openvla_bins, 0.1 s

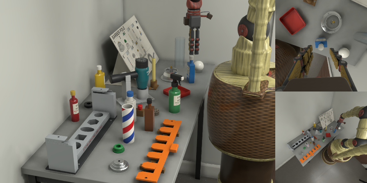R 278 -218 2106, 2 91 42, -12 -41 90, 54. Camera 874, -2 -91 -42

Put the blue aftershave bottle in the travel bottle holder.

128 135 130 128 126 127 70
